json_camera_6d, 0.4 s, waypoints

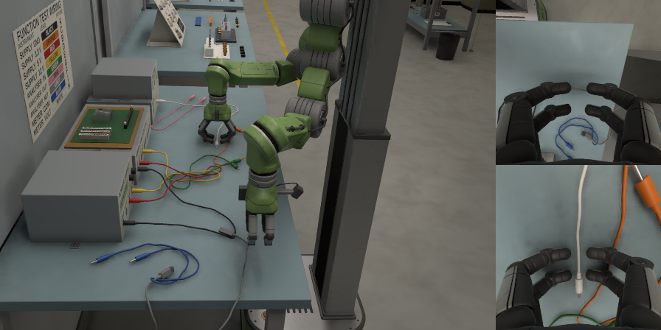R -108 -81 1738, -5 87 49, 100 3 4, 19, tips 18 -17 130, 18 18 130, -18 18 130, -18 -18 130. L 23 164 1129, -5 87 49, 6 49 -87, 20, tips 18 18 131, 18 -18 131, -18 -18 131, -18 18 131. Base. Camera 781, 5 -87 -49
{"right": {"position": [-0.108, -0.081, 1.738], "rotation": [-0.021, -0.494, 0.869, 0.999, 0.032, 0.042], "gripper": 0.019, "thumb": [0.018, -0.017, 0.130], "index": [0.018, 0.018, 0.130], "middle": [-0.018, 0.018, 0.130], "ring": [-0.018, -0.018, 0.130]}, "left": {"position": [0.023, 0.164, 1.129], "rotation": [0.997, 0.016, 0.073, 0.056, 0.494, -0.867], "gripper": 0.020, "thumb": [0.018, 0.018, 0.131], "index": [0.018, -0.018, 0.131], "middle": [-0.018, -0.018, 0.131], "ring": [-0.018, 0.018, 0.131]}, "base": [0.000, 0.000, 0.000]}

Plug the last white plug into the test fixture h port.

{"right": {"position": [-0.108, -0.079, 1.739], "rotation": [-0.019, -0.493, 0.870, 0.999, 0.035, 0.042], "gripper": 0.012, "thumb": [0.018, -0.012, 0.131], "index": [0.018, 0.014, 0.131], "middle": [-0.018, 0.014, 0.131], "ring": [-0.018, -0.014, 0.131]}, "left": {"position": [0.023, 0.164, 1.129], "rotation": [0.997, 0.016, 0.073, 0.056, 0.494, -0.868], "gripper": 0.020, "thumb": [0.018, 0.018, 0.131], "index": [0.018, -0.018, 0.131], "middle": [-0.018, -0.018, 0.131], "ring": [-0.018, 0.018, 0.131]}, "base": [0.000, 0.000, 0.000]}
